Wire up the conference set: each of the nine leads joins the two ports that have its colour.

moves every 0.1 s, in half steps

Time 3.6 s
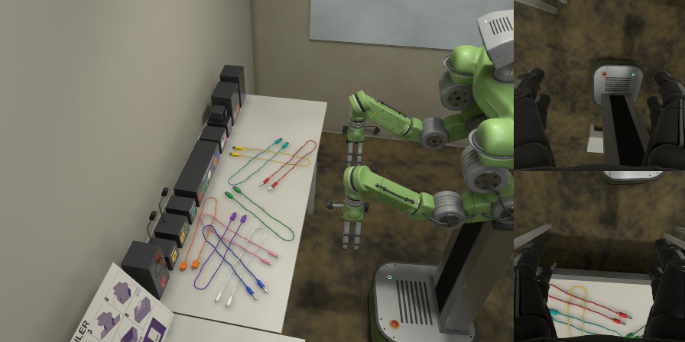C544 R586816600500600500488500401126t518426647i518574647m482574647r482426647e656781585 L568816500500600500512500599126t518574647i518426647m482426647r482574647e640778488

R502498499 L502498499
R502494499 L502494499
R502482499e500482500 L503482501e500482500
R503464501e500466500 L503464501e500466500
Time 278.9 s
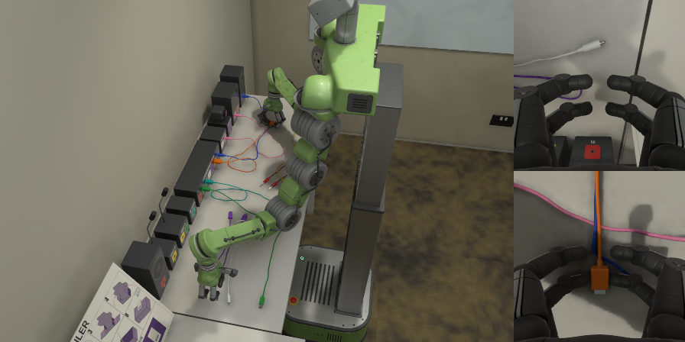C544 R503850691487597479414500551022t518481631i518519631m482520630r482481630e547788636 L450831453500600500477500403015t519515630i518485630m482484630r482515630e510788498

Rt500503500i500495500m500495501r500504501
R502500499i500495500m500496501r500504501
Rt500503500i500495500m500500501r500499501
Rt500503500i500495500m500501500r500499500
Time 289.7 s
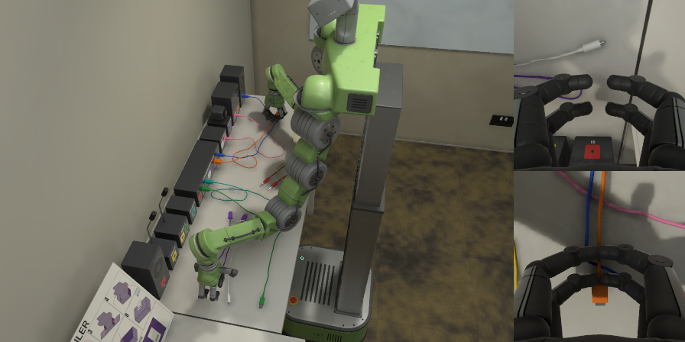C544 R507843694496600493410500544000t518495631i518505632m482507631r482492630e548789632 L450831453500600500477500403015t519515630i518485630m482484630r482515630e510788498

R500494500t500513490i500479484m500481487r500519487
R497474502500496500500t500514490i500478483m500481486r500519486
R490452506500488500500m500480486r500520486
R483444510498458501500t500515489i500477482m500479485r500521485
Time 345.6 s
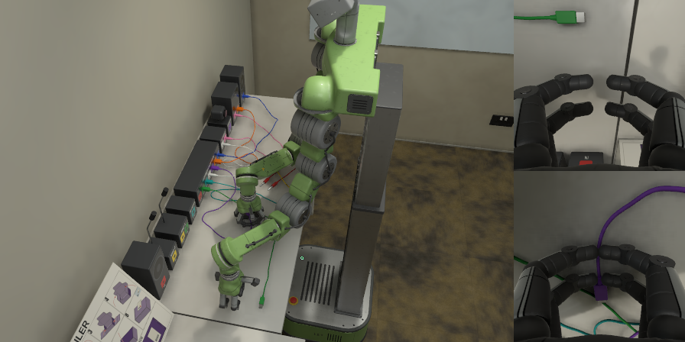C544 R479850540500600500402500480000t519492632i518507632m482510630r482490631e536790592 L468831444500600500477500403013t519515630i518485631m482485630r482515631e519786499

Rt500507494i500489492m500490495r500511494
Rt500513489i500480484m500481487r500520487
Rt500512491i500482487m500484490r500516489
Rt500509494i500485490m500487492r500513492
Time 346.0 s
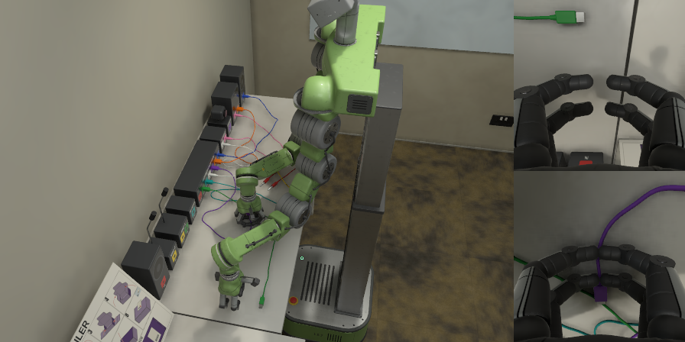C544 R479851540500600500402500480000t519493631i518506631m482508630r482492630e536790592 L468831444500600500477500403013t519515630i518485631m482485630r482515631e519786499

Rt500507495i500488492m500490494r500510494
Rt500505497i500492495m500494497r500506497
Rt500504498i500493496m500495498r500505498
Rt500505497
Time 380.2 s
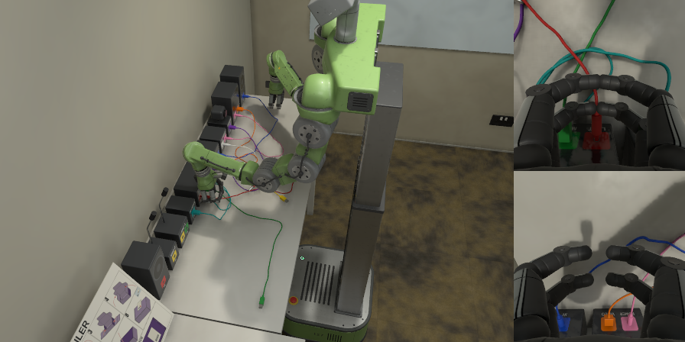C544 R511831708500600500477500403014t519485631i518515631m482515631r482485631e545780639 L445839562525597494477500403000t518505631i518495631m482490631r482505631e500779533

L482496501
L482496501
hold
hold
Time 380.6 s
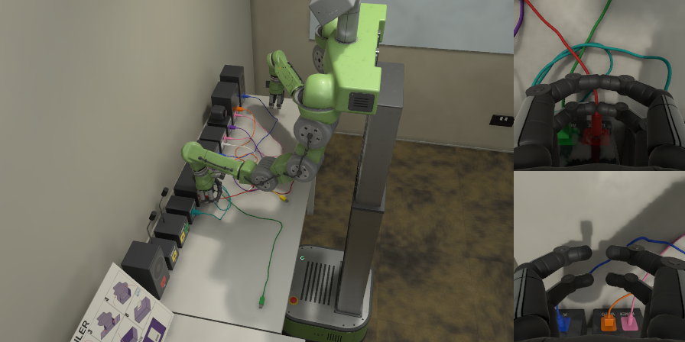C544 R511831707500600500477500403014t519485631i518515631m482515631r482485631e545780639 L443839563525597494477500403000t518505631i518495631m482490631r482505631e498778534

L493496499
hold
L489492501
L482492501
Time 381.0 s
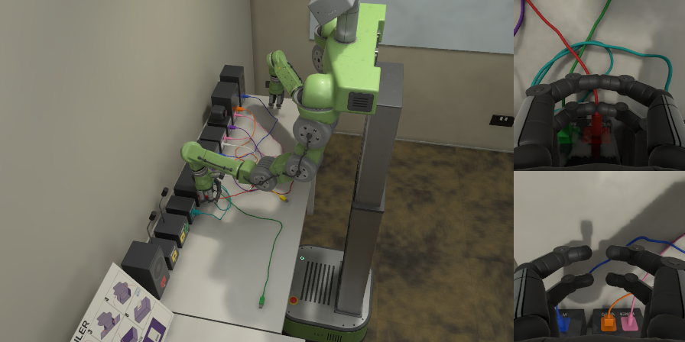C544 R511831707500600500477500403014t519485631i518515631m482515631r482485631e545780639 L443839563525597494477500403000t518505631i518495631m482490631r482505631e497778534

L476492502
L472494504
L474492503
hold
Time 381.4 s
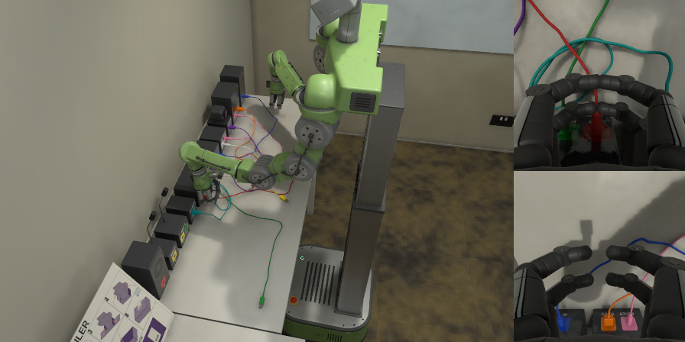C544 R512831707499600501477500403014t519485631i518515631m482515631r482485631e545780639 L442839563525597494477500403000t518505631i518495631m482490631r482505631e495777535

hold
hold
L470490503
L464488506
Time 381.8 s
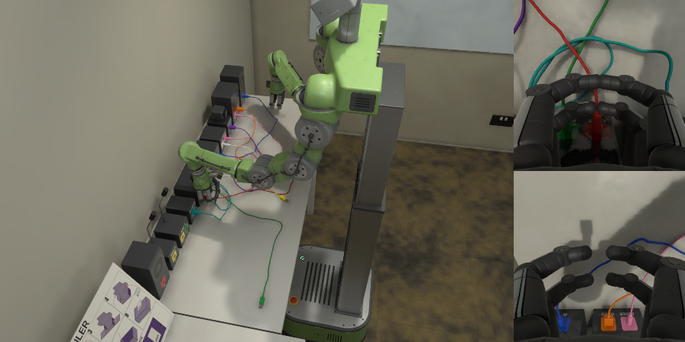C544 R512831707499600500477500403014t519485631i518515631m482515631r482485631e545780639 L441839563525597494477500403000t518505631i518495631m482489632r482505632e495777535

L466486505m500525480
Lm500526479r500474477
L480492502
L487496501
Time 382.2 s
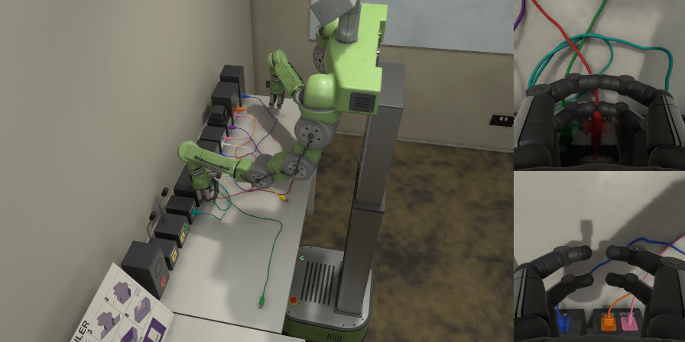C544 R511831707500600500477500403014t519485631i518515631m482515631r482485631e545780639 L440839563525597494477500403000t518505631i518495631m482489632r482505632e494776535

L493498499t500485488i500524481m500524481r500476480
L497498499t500489491i500518486m500519486r500481485
Lt500493494i500512491m500513491r500487490
Lt500498497i500505496m500507495r500493495
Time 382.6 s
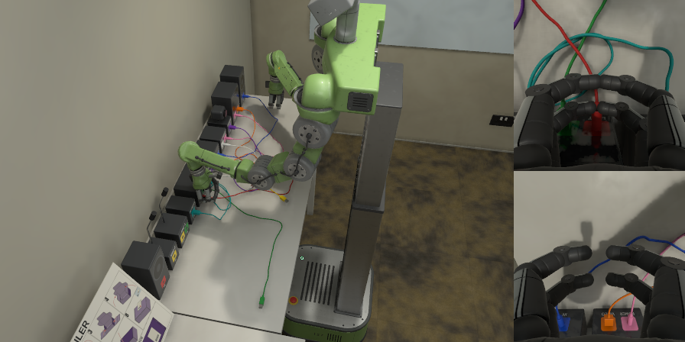C544 R511831708500600500477500403014t519485631i518515631m482515631r482485631e545780639 L440839563524597494477500403000t518505631i518495631m482489632r482505632e495777535

Lt500500498i500502498m500504497r500496496
Li500502498
Lt500500499i500502498
Lt500502499i500498499m500502498r500498498
Lt500508500i500491500m500499499r500504499
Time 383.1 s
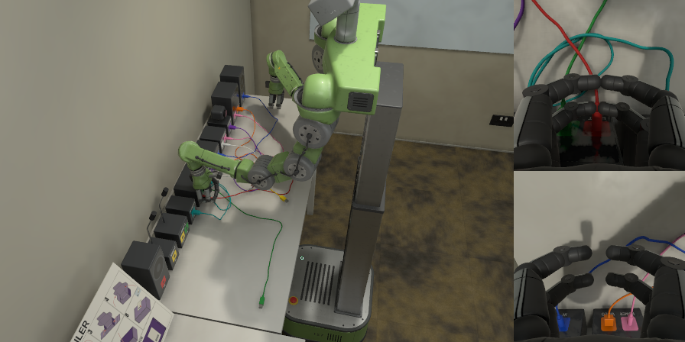C544 R511831708500600500477500403014t519485631i518515631m482515631r482485631e545780639 L440839563524597494477500403000t518508630i518494630m482489631r482506632e495777535

L496498497t500511500i500487501m500496499r500508499
Li500489501r500509500
Lt500504500i500494500m500496499r500507500
Lt500500501i500499500m500496500r500503500
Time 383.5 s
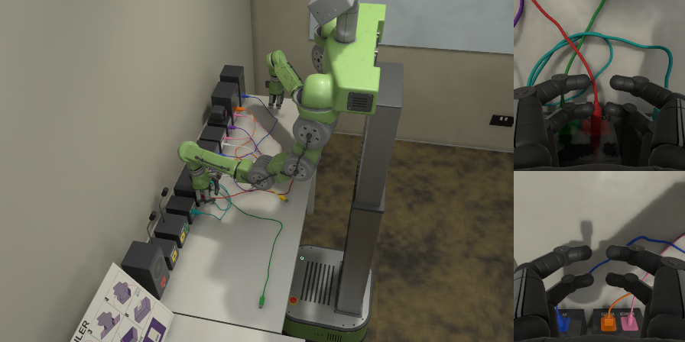C544 R511831707500600500477500403014t519485631i518515631m482515631r482485631e545780639 L440839563524597494477500403020t518518630i518482631m482487630r482515631e495777535

Lt500498500i500501500
L500496500
L508474498500504500500i500501500m500497501
L519450496501514502500t500499500i500501500m500497501
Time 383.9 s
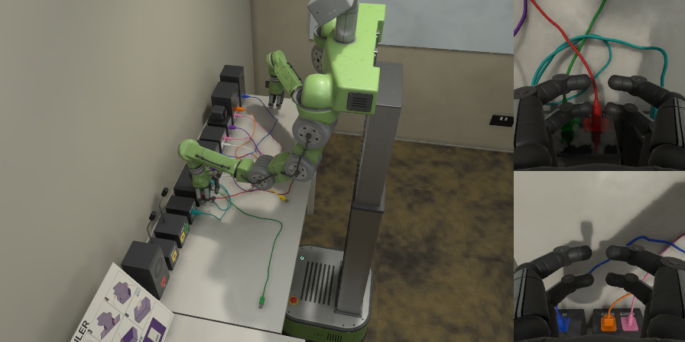C544 R511831707500600500477500403014t519485631i518515631m482515631r482485631e545780639 L440837563524597494476500403017t518516630i518483631m482484630r482515631e496777535

L541452495502546503500m500500501
L562466495500580504500i500501500m500501500
L568482499502596503500t500499500i500501500m500502500
L561494503504598503500
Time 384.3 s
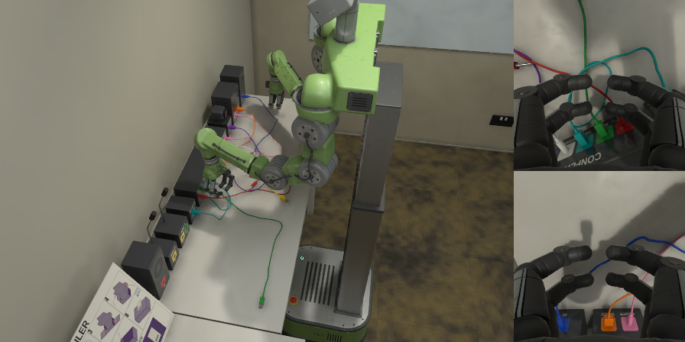C544 R511831708500600500477500403014t519485631i518515631m482515631r482485631e545780639 L451829563515598486432500427016t518516630i518484631m482484631r482515631e508776533

R501498497 L553502505504598503500
L547502506505600502500
L543502508507600501500
L543502511507598501500
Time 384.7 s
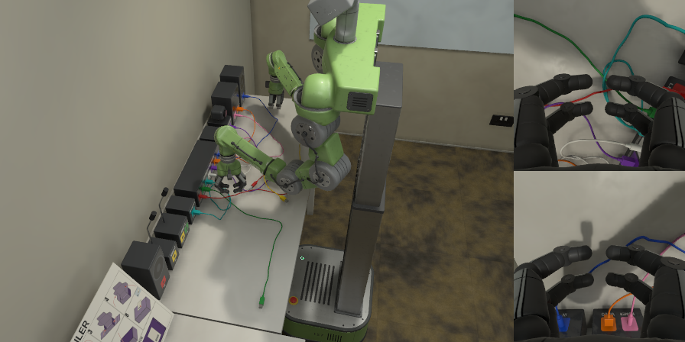C544 R511831707500600500477500403014t519485631i518515631m482515631r482485631e545780639 L462830565500599484400500502015t518515630i518485631m482485631r482515631e521777528

L544502512506596499500
L543500515505598497500
L543500520505598497500
L544502521506598494500
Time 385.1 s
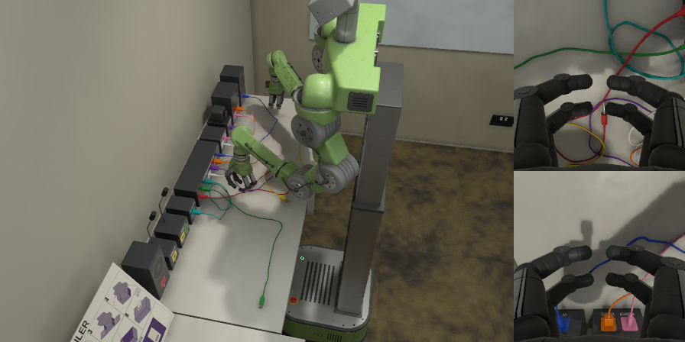C544 R511831707500600500477500403014t519485631i518515631m482515631r482485631e545780639 L471830569492599492427500569014t518515630i518485631m482485631r482515631e530777522

L547500522506598494500
Re500502500 L549500523503598494500e524486477
L553500525502598495500
L559502527501598493500
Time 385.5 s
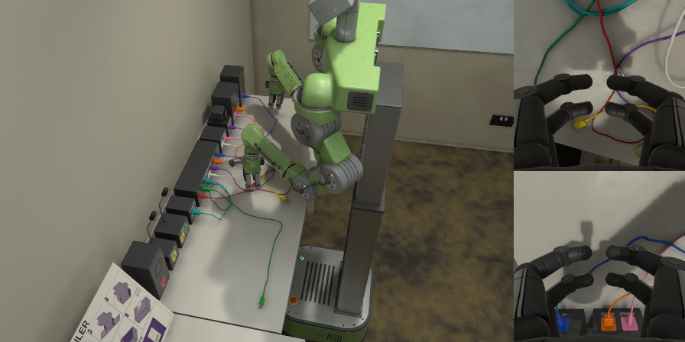C544 R511831707500600500477500403014t519485631i518515631m482515631r482485631e545781639 L482830575493600499493501600014t518515630i518485631m482485631r482515631e535775517

L564502528501598493500
L570506527500598491500
L569528521498594492500
L561548512497586495500
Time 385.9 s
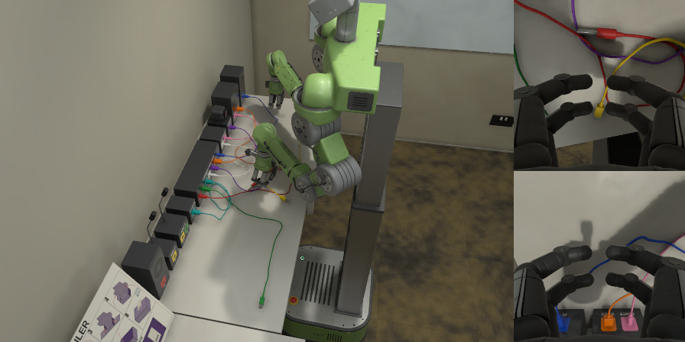C544 R511831707500600500477500403014t519485631i518515631m482515631r482485631e545781639 L497834580498600500560501580014t518515630i518485631m482485631r482515631e537773514

L544558501500554496500
L521556493501518497500
L507536492
hold
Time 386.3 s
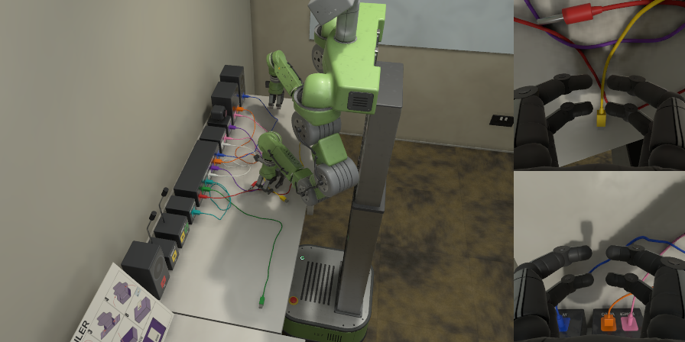C544 R511831707500600500477500403014t519485631i518515631m482515631r482485631e545781639 L501844580500600500572501569014t518515630i518485631m482485631r482515631e538776512

hold
hold
L515502489504502503500
L526506481505502504500
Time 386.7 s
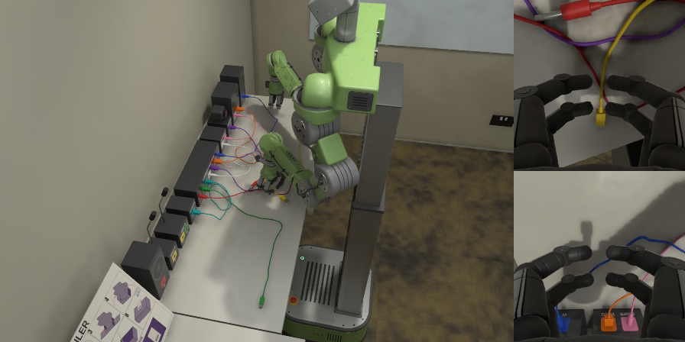C544 R511832708500600500477500403014t519485631i518515631m482515631r482485631e545781639 L503844579499600501573500569014t518515630i518485631m482485631r482515631e539776511

L525514479505502504500
L521518484504502503500
L515522489
L508520493
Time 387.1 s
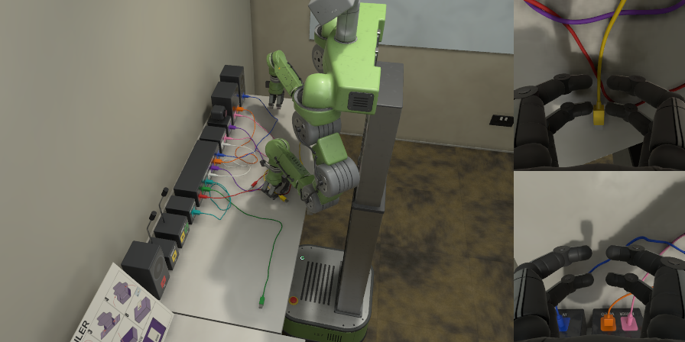C544 R511831707500600500477500403014t519485631i518515631m482515631r482485631e545781639 L506848576497600503573500568014t518515630i518485631m482485631r482515631e541776505

L503514496
hold
hold
hold
Lt500496500i500505500m500505500r500495500
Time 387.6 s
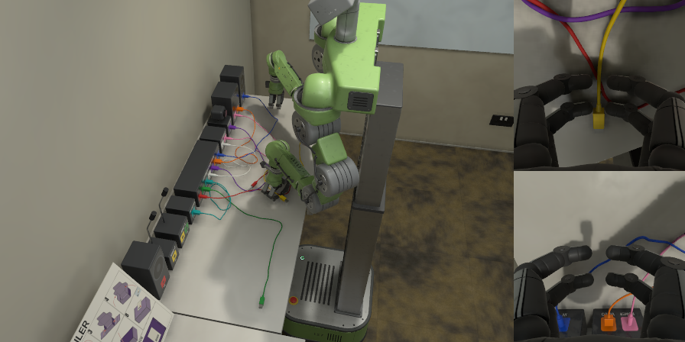C544 R511831707500600500477500403014t519485631i518515631m482515631r482485631e545781639 L506850576497600503573500568014t518515630i518485631m482485631r482515631e541777505

hold
Lt500496500i500505500m500505500r500495500
Lt500497501i500505500m500506500r500495500
Lt500497501i500505500m500505500r500495500
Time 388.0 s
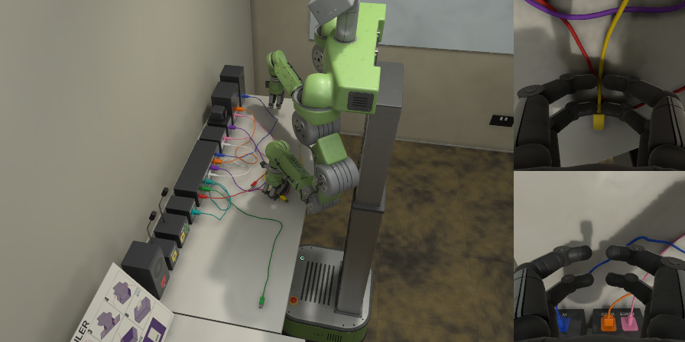C544 R511831707500600500477500403014t519485631i518515631m482515631r482485631e545781639 L506850576497600503573500568003t518510631i518491631m482491631r482509631e541777505

Lt500496500i500505500m500506500r500495500
Lt500496500i500505500m500500499r500500499
Lt500495500i500505500r500500499
Lt500495500i500506500
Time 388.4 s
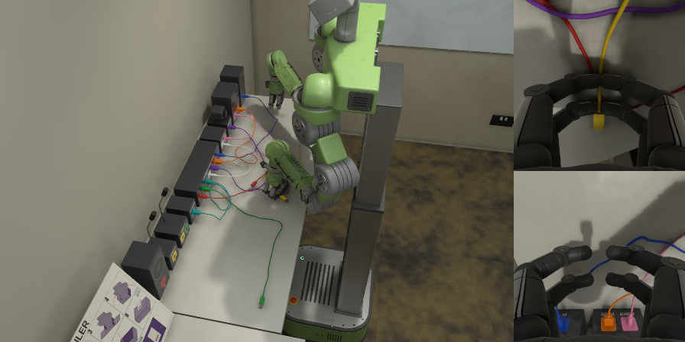C544 R511831707500600500477500403014t519485631i518515631m482515631r482485631e545781639 L506850576497600503573500568000t518507632i518494632m482491631r482509631e541777505

Lt500494499i500506499
Lt500496496i500506495m500506497r500495497
Lt500494495i500508494m500508497r500493497
Li500509494
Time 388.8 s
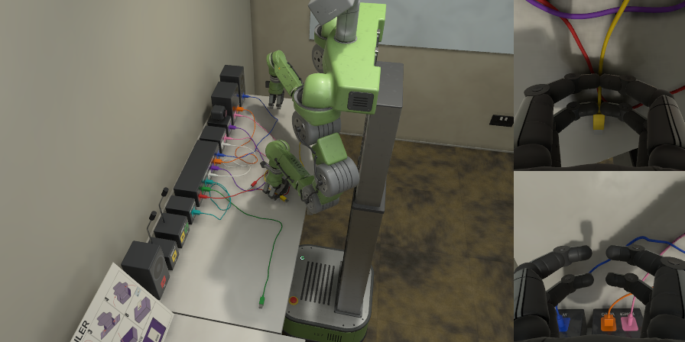C544 R511831707500600500477500403014t519485631i518515631m482515631r482485631e545781639 L506850576497600503573500568000t518506632i518494632m482492631r482509631e541777505

Lm500508496r500492496
L501494497t500493495i500510494m500508495
L501486497i500511493m500509495r500491495
L502476499t500492494i500512492m500510494r500490494
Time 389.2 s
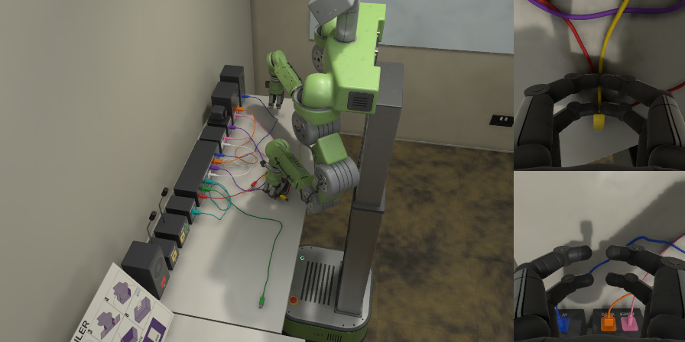C544 R511831707500600500477500403014t519485631i518515631m482515631r482485631e545781639 L506848576497600503573500568000t518506632i518494632m482492631r482509631e541776505

L502468499i500513492m500511494r500489494
L501470497t500491493i500514491m500511493
Lm500512493r500488493
Lt500490493i500515490m500513492r500487492
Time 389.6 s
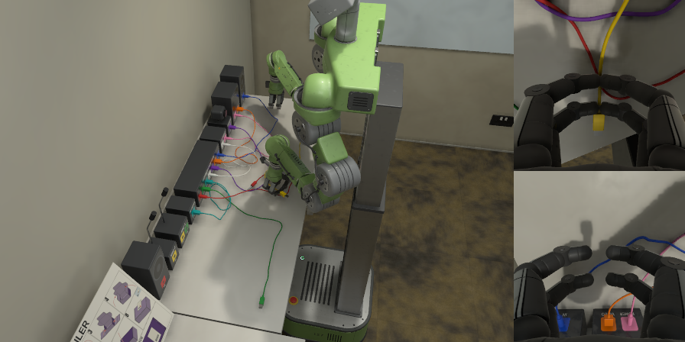C544 R511831707500600500477500403014t519485631i518515631m482515631r482485631e545781639 L506843576497600503573500568000t518506632i518494632m482492631r482508631e541775504

hold
hold
hold
L496474493501498502500
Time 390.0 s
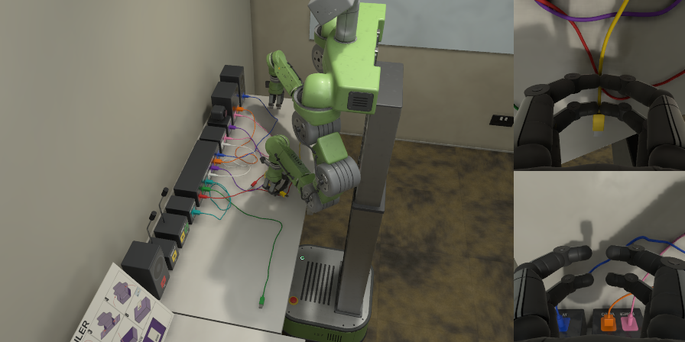C544 R511831707500600500477500403014t519485631i518515631m482515631r482485631e545781639 L506843576497600503573500568000t518506632i518494632m482492631r482508631e541775504

L486448483500492500500e508498493
Re500502500 L464442460500468500500t500489492i500517489m500514491r500486491e516506496
Re500498500 L443452438500442500500t500487490i500519486m500517488r500483489e523510501
L425470427499426498500t500486489i500521484m500519487r500481487e523506512
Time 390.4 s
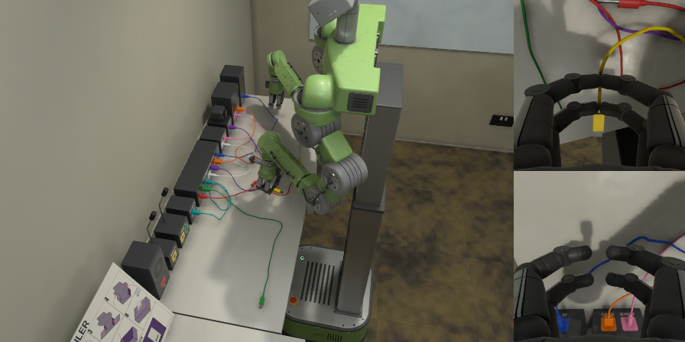C544 R511831707500600500477500403014t519485631i518515631m482515631r482485631e545781639 L496831566496600503550499587000t518506632i518494632m482492631r482508631e545775503

Re500498500 L414490424499422498500t500485489i500522484m500520486e513508527
L408498430497422499500t500485488i500522483r500480486
L405500436497424499500i500523482m500521485
L402500443498426501500t500484487i500524481m500521484r500479485
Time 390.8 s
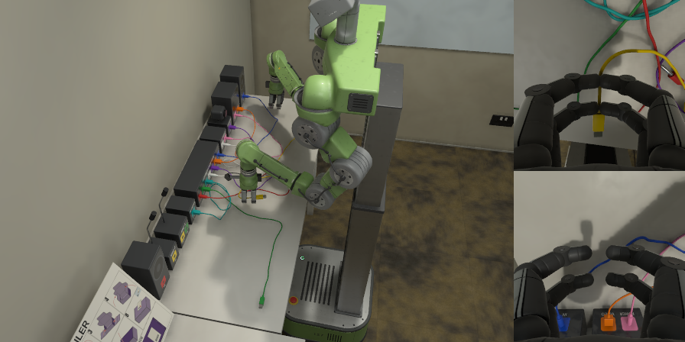C544 R511831707500600500477500403014t519485631i518515631m482515631r482485631e545781639 L476831553497600501496499600000t518506632i518494632m482492631r482508631e544777511

L401500445498430501500m500522483r500478484
L404500446498430501500i500525480m500523483
L407500444500430500500t500483486i500525479m500523482r500477483
L411500440500426500500t500482485i500526478m500524481r500476482
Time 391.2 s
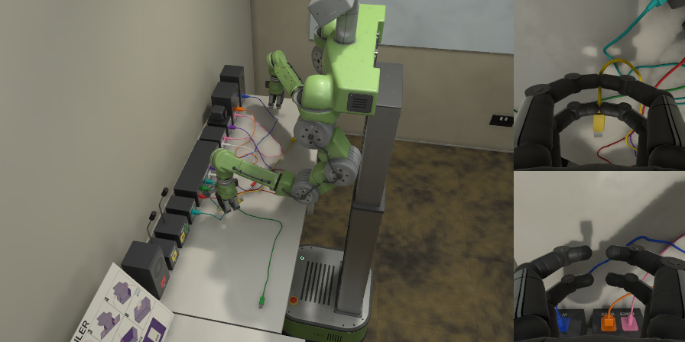C544 R511831707500600500477500403014t519485631i518515631m482515631r482485631e545781639 L455831541498600500446499584000t518506632i518494632m482492631r482508631e532779518

L417498434498420501500
L432498423498414501500t500481484i500527477m500525480r500475481
L447498417501410502500e455494493
L463500413501406502500
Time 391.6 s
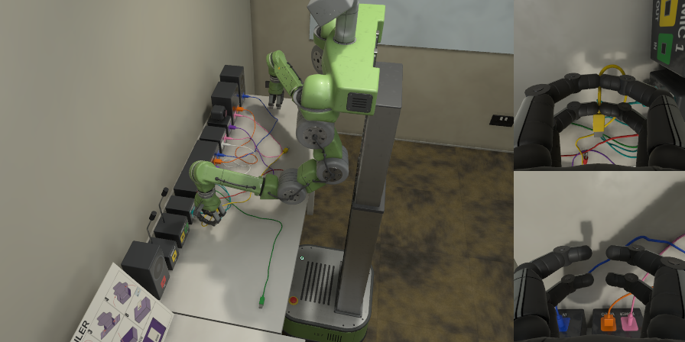C544 R511831707500600500477500403014t519485631i518515631m482515631r482485631e545780639 L441831525499600499406499534000t518506632i518494632m482492631r482508631e519779519

L479500413500406500500
L492500415500408500500
L498498419499408503500
L503500423498408501500
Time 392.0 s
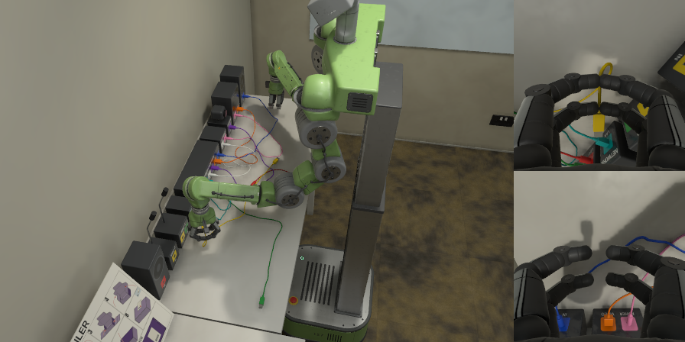C544 R511831707500600500477500403014t519485631i518515631m482515631r482485631e545780639 L439831507499600499406499465000t518506632i518494632m482492631r482508631e516780515

L502500426500406500500
L500498427500406500500
L497502429498408501500
L486520439498412501500i500528476
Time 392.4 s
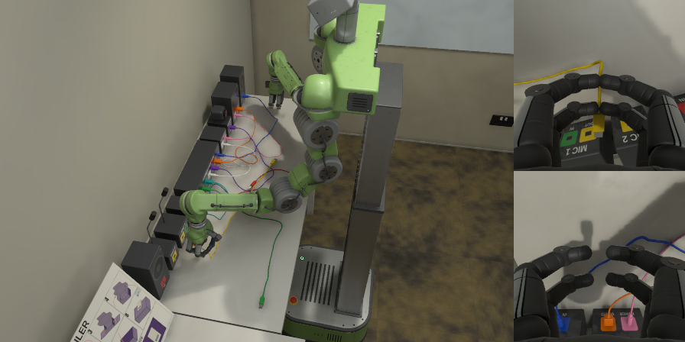C544 R511831707500600500477500403014t519485631i518515631m482515631r482485631e545780639 L438832492500600499451499413000t518506632i518494632m482492631r482508631e513781511

L475538455501420502500
L471546477501450502500
L473544497
L486526503
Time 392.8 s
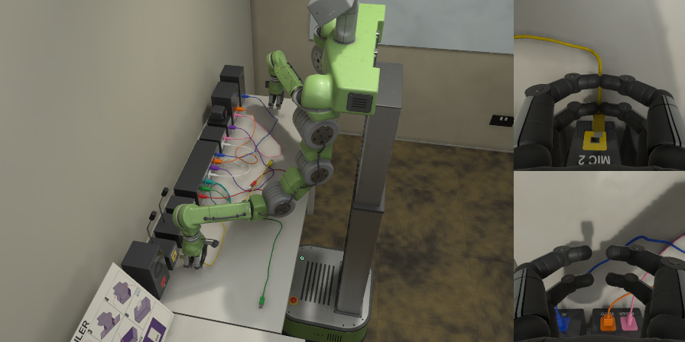C544 R511831707500600500477500403014t519485631i518515631m482515631r482485631e545780639 L432842488500600500479500402000t518506632i518494632m482492631r482508631e507783509

L497508504
Lt500483486i500526479m500524482r500477483
Lt500486489i500521484m500519487r500481487
Lt500490492i500516489m500513492r500487492
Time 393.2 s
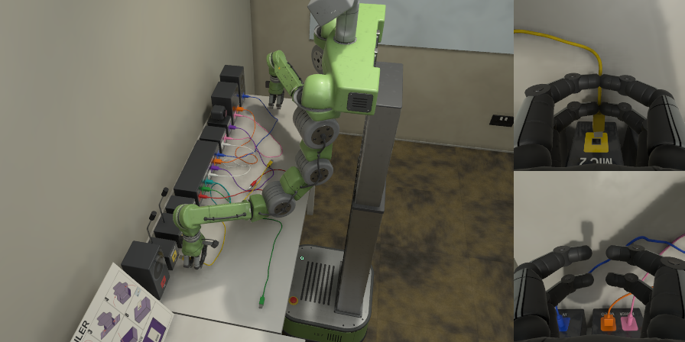C544 R511831707500600500477500403014t519485631i518515631m482515631r482485631e545780639 L432842488499600499479499402000t518506632i518494632m482492631r482508631e507784509

hold
L497496499497500495500
L489488504490502483500
L481482506488502475500
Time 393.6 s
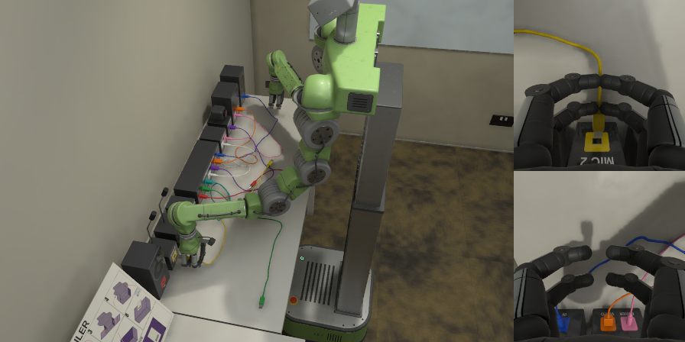C544 R511831707500600500477500403014t519485631i518515631m482515631r482485631e545780639 L431840489507600495477497403000t518506632i518494632m482492631r482508631e503782509

L481486506490500483500t500488491i500517488m500515490r500485490
L486498503t500490492i500515489m500513491r500487492
L492504502500500500500
L494504501
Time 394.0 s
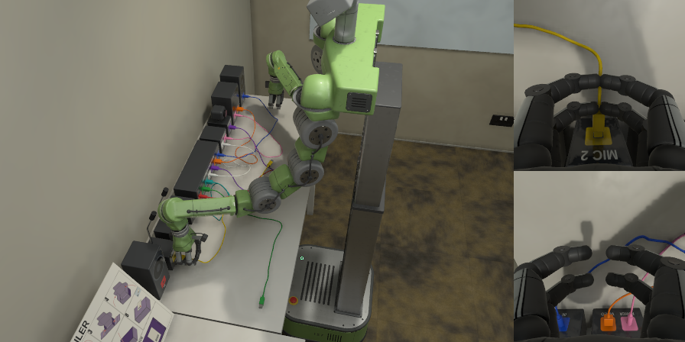C544 R511831707500600500477500403014t519485631i518515631m482515631r482485631e545780639 L427840490513599492478495403000t518506632i518494632m482492631r482508631e496778509

L491502500
L489498501
L488496502t500489492i500516489m500514491
L486496503t500488491i500518487m500516489r500484490
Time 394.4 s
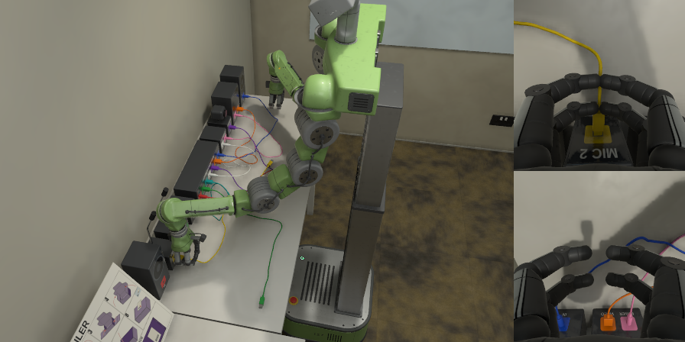C544 R511831707500600500477500403014t519485631i518515631m482515631r482485631e545780639 L426840490513599492478495403000t518506632i518494632m482492631r482508631e494778509

Lt500486489i500521484m500519487r500481487
Lt500484488i500523482m500521485r500479485
Lt500483486i500525479m500523482r500477483
Lt500481484i500527476m500525479r500475480
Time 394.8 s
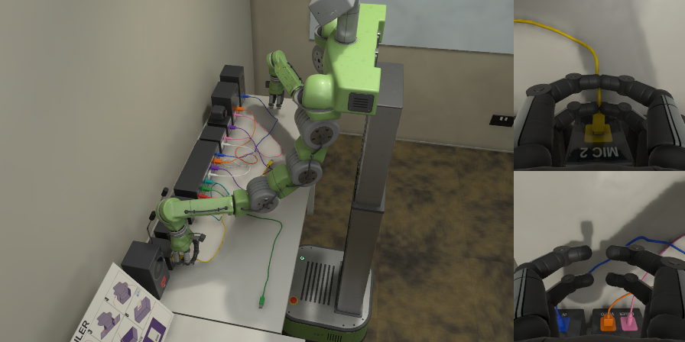C544 R511831707500600500477500403014t519485631i518515631m482515631r482485631e545780639 L426840490513599492478495403000t518505631i518495631m482492631r482508631e493777509

Li500526478m500526479
L489494501
L481494504
L475494505
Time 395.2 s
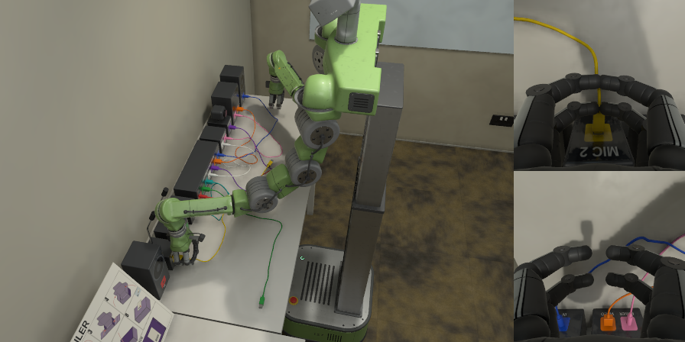C544 R511831707500600500477500403014t519485631i518515631m482515631r482485631e545780639 L425841490513599492478495403000t518505631i518495631m482493631r482508631e492777509

L471492505
L472494504
hold
hold
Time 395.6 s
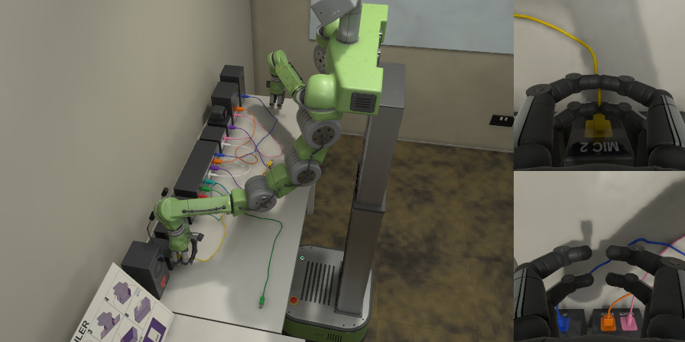C544 R512831707499600501477500403014t519485631i518515631m482515631r482485631e545780639 L424840491513599493478496403000t518505631i518495631m482493631r482508631e491776509

hold
L472494504
L470494503
hold
hold
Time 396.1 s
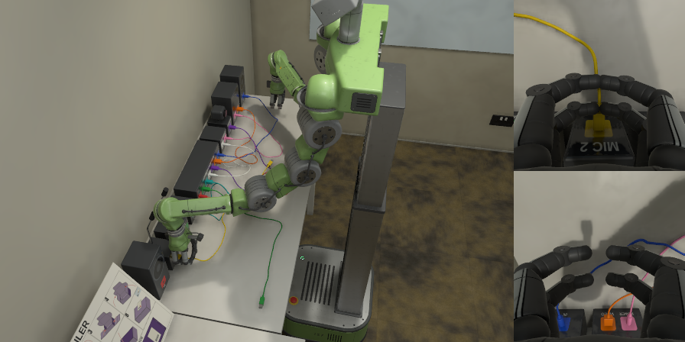C544 R512831707499600501477500403014t519485631i518515631m482515631r482485631e545780639 L424840491513599493478496403000t518505631i518495631m482493631r482508631e490776509

L477494504
L485496502
L488498500r500474480
L493498499
